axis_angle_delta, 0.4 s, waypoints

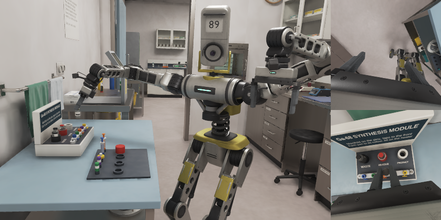R 497 -494 998, 39 -30 -87, -61 -79 0, 18. L 325 397 1119, 0 0 -100, 0 -100 0, 110. Base. Camera 1135 682 1268, -72 -66 -21, -68 74 3

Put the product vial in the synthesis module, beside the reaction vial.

right position: 0.3 -8.4 -1.7; rotation: -0.14 0.01 -0.99 4.0; gripper: 0.0
left position: 0.0 0.0 0.0
base: 0.0 0.0 0.0
